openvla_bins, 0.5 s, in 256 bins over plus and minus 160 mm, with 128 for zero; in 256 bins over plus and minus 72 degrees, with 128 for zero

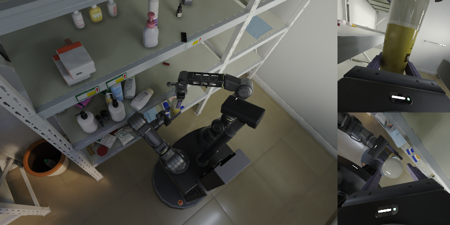R 59 -82 1413, -12 46 88, -8 -89 45, 88. L 57 -22 1550, 75 -55 37, 65 70 -29, 65. Camera 2312, 10 -46 -88

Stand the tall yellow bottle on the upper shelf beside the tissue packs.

181 75 116 119 113 149 203 123 115 105 128 129 129 122
